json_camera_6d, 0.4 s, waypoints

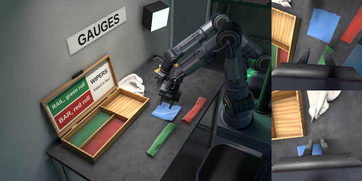R 140 -29 1566, -26 71 65, 60 -41 69, 25. L 164 77 1390, -15 68 72, 93 35 -13, 45. Base. Camera 1068, -7 -79 -62
{"right": {"position": [0.140, -0.029, 1.566], "rotation": [-0.760, -0.569, 0.314, 0.595, -0.415, 0.688], "gripper": 0.025}, "left": {"position": [0.164, 0.077, 1.390], "rotation": [0.344, -0.648, 0.680, 0.926, 0.353, -0.132], "gripper": 0.045}, "base": [0.000, 0.000, 0.000]}

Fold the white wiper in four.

{"right": {"position": [0.101, -0.033, 1.585], "rotation": [-0.520, -0.640, 0.565, 0.823, -0.198, 0.533], "gripper": 0.025}, "left": {"position": [0.150, 0.070, 1.386], "rotation": [0.256, -0.651, 0.715, 0.963, 0.232, -0.134], "gripper": 0.045}, "base": [0.000, 0.000, 0.000]}
